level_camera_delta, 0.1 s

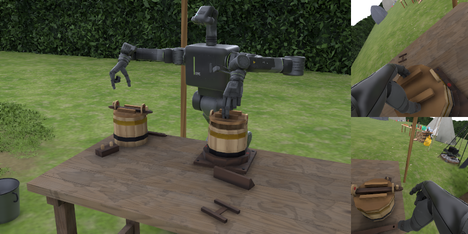R -288 382 1735, 27 91 -33, -79 1 -61, 51, tips 15 2 124, 15 92 126, 6 43 74, -10 40 66, -21 39 60. L 230 420 1369, 1 100 0, 39 -1 92, 73, tips 15 -3 125, 23 -91 126, 7 -92 125, -10 -43 56, -22 -42 51. Base. Camera 638, 0 31 95, 100 0 0

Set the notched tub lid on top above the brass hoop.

R500500500500500500499t500500500m500500500r500500499l500500499 L501518500500500501485t501480500i499510500m500510499r500500500l500500500 B500500500
